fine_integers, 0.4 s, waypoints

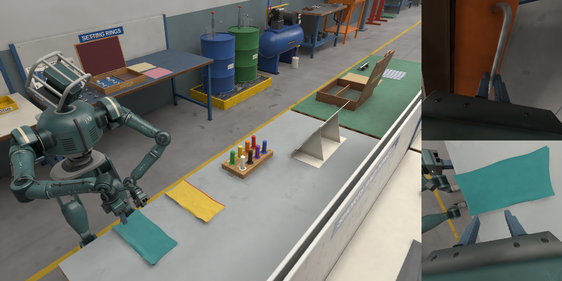R 552 -72 951, -1 13 -99, 100 0 -1, 55. L 432 127 715, 78 -1 -62, -62 0 -78, 12. Base. Camera 1451 -398 1889, -60 59 -54, 71 70 -3
55175,-7165,95097,-21562,-21464,-1229,5537,43212,12745,71529,-16850,16900,-8264,1189,0,0,0

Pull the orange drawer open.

55201,-7207,95101,-21562,-21465,-1230,5537,42128,12694,71529,-16757,16956,-8226,46,7,0,-1
